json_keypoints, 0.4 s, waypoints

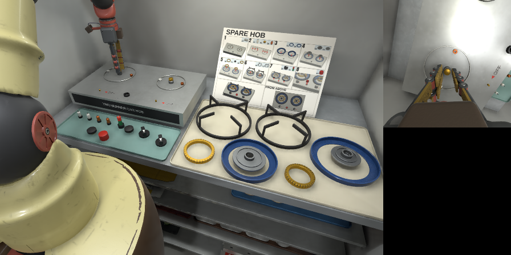R 732 239 922, -1 1 -100, -95 -31 1, 26. Base. Camera -120 -295 1381, 73 17 -66, 22 -98 -1
{"arm": {"points": [732.8, 238.2, 1041.9, 753.8, 246.1, 921.8, 709.9, 232.0, 922.1]}, "base": [0.0, 0.0, 0.000]}

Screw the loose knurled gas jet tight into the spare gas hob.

{"arm": {"points": [732.6, 238.7, 1041.8, 739.3, 260.9, 921.8, 724.2, 217.3, 921.8]}}
